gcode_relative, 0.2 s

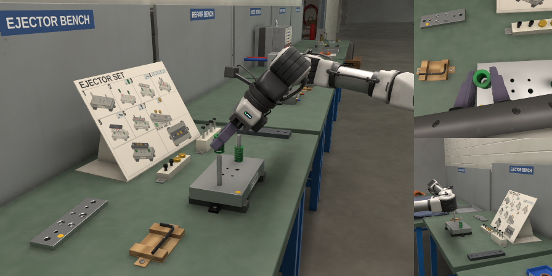R 641 350 156, 61 26 -75, 39 -92 0, 23. Base. Camera 214 1009 435, 54 -78 -32, -83 -56 -2

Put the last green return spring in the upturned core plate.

G91 G1 X0.0 Y0.0 Z-4.2 A0.0 B0.0 C0.0 S0.3
